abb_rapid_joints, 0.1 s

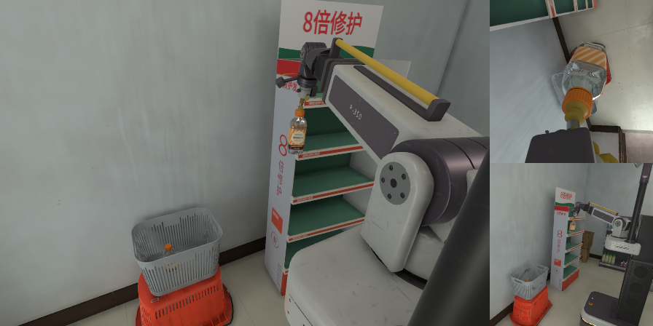R joints 19 104 28 52 0 -86 75, 619 -199 1151, 30 -10 -95, -95 5 -30, 0. Torso joints 701. Camera -83 390 1362, 80 -42 -43, -46 -89 1
MoveAbsJ [19.4,103.8,27.8,51.5,0.5,-85.7,74.5], vmax, fine, tool0;
g_MoveTo 0.0;
Set_torso [701.0];

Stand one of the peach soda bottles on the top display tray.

MoveAbsJ [23.1,108.4,32.4,55.8,0.5,-89.8,74.9], vmax, fine, tool0;
